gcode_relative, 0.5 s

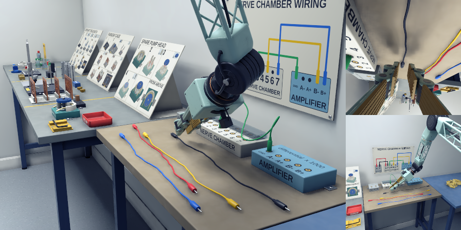R 855 316 56, -2 79 -61, -100 -2 0, 23. Camera 365 -687 405, 39 88 -27, 91 -41 -1

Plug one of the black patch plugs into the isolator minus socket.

G91 G1 X0.4 Y52.4 Z-19.7
